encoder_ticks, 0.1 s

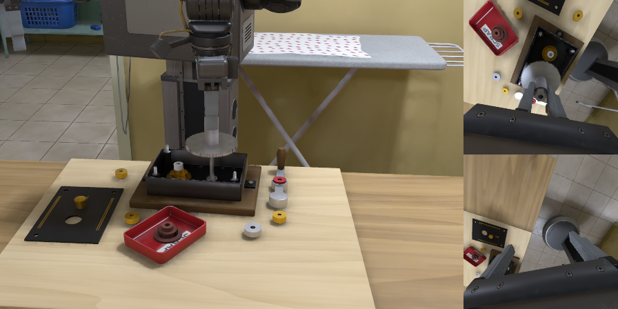R joints 144 23 -126 115 -59 40 -136, 458 -192 1137, 1 1 -100, -73 -68 -1, 110. L joints 124 27 -120 107 -68 25 97, 512 218 1034, 0 0 -100, -94 -34 0, 25. Torso joints 710. Base. Camera 1326 458 1390, -87 -22 -45, -25 97 1
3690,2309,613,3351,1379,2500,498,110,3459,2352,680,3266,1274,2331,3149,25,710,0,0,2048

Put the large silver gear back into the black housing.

3691,2309,613,3351,1379,2501,498,110,3446,2357,707,3262,1246,2324,3434,0,710,0,0,2048
